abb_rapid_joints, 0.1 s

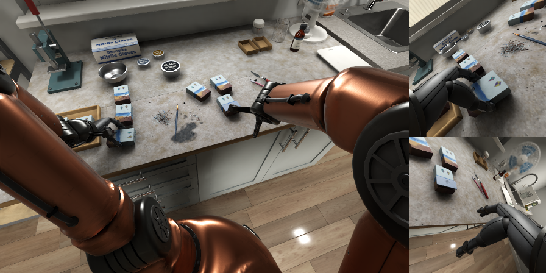R joints -58 37 -28 112 -56 23 81, 467 51 94, 0 0 -100, 100 0 0, 81, tips 13 -11 103, 20 89 104, 5 90 105, -9 33 56. L joints 47 5 -26 134 90 32 -114, 251 471 25, 20 -27 -94, -81 -59 0, 61, tips 13 -3 106, 20 -76 106, 5 -77 106, -9 -33 55. Torso joints 90. Camera 45 33 568, 51 26 -82, 46 -89 0
T_ROB_R: MoveAbsJ [-57.8,36.6,-28.4,112.0,-56.1,23.3,80.7], vmax, fine, tool0;
T_ROB_R: g_MoveTo 80.6;
T_ROB_R: Set_thumb [12.6,-10.6,103.2];
T_ROB_R: Set_index [19.7,88.9,104.3];
T_ROB_R: Set_middle [5.4,89.6,105.3];
T_ROB_R: Set_ring [-8.6,33.3,55.9];
T_ROB_L: MoveAbsJ [46.9,5.0,-25.6,133.9,90.0,31.6,-114.5], vmax, fine, tool0;
T_ROB_L: g_MoveTo 60.8;
T_ROB_L: Set_thumb [12.6,-3.2,105.5];
T_ROB_L: Set_index [19.6,-76.4,106.1];
T_ROB_L: Set_middle [5.4,-76.8,105.5];
T_ROB_L: Set_ring [-8.6,-33.3,55.3];
Set_torso [89.5];

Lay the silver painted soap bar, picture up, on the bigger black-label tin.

T_ROB_R: Set_thumb [12.5,-10.3,103.3];
T_ROB_R: Set_index [19.3,89.0,104.3];
T_ROB_R: Set_middle [5.5,89.6,105.3];
T_ROB_R: Set_ring [-8.2,33.2,56.1];
T_ROB_L: MoveAbsJ [47.1,6.2,-25.6,133.9,92.0,32.1,-116.6], vmax, fine, tool0;
T_ROB_L: g_MoveTo 47.1;
T_ROB_L: Set_thumb [12.6,-9.9,104.5];
T_ROB_L: Set_index [19.6,-68.2,105.1];
T_ROB_L: Set_middle [5.4,-64.9,105.0];
T_ROB_L: Set_ring [-8.6,-33.1,55.4];
